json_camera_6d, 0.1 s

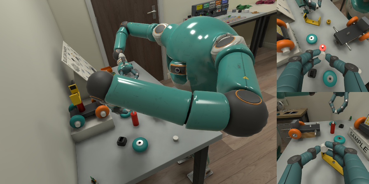R -34 -49 816, 37 76 -53, -93 31 -20, 9, tips 0 -13 144, 12 13 146, -12 13 146. L -37 64 580, 21 33 92, 98 -5 -21, 9, tips 0 13 145, 12 -13 146, -12 -12 146. Base. Camera 489, -16 -82 -54
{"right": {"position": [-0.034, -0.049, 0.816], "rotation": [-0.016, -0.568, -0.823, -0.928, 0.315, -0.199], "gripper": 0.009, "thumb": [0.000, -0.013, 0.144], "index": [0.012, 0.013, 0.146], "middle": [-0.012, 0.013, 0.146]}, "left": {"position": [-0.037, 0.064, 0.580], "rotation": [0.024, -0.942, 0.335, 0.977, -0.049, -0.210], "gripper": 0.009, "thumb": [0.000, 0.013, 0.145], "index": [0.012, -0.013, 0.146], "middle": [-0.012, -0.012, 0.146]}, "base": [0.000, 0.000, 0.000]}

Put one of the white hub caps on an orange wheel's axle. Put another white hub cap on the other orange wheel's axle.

{"right": {"position": [-0.031, -0.053, 0.824], "rotation": [-0.046, -0.644, -0.764, -0.922, 0.321, -0.215], "gripper": 0.000, "thumb": [0.000, -0.003, 0.140], "index": [0.012, 0.005, 0.143], "middle": [-0.012, 0.004, 0.143]}, "left": {"position": [-0.027, 0.057, 0.586], "rotation": [-0.034, -0.962, 0.271, 0.983, -0.082, -0.166], "gripper": 0.000, "thumb": [0.000, 0.003, 0.140], "index": [0.012, -0.005, 0.143], "middle": [-0.012, -0.003, 0.143]}, "base": [0.000, 0.000, 0.000]}
